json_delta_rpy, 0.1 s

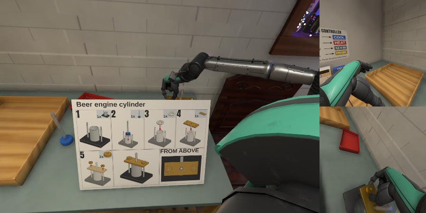R 472 -466 143, -2 -1 -100, 100 -2 -2, 9, tips 7 29 124, 23 62 126, 7 44 69, -10 41 62, -22 41 56. L 485 249 204, 61 -41 -67, -78 -48 -41, 96, tips 15 12 123, 21 -106 124, 4 -106 125, -13 -107 122, -28 -104 102. Base. Head -41 37. Camera 107 -57 555, 54 -53 -65, -65 -75 6

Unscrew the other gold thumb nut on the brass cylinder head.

{"right": {"grip": 0.00, "index": {"index_x": 0.3, "index_y": -1.3, "index_z": 0.0}}}
